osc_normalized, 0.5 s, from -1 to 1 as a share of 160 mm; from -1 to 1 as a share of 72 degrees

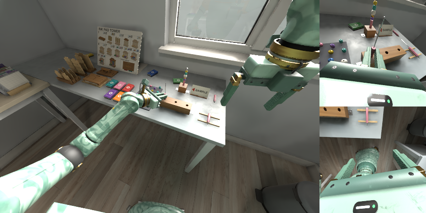R 445 -203 259, 0 0 -100, 0 -100 0, 110. L 644 51 78, 69 -64 -34, -68 -74 0, 11. Base. Camera 205 11 477, 66 9 -74, 14 -99 0

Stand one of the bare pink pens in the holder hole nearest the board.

[0.000, 0.000, 0.000, 0.000, 0.000, 0.000, -1.00, 0.001, -0.001, -0.018, -0.004, -0.003, -0.001, 0.86, 0.000, 0.000, 0.000]
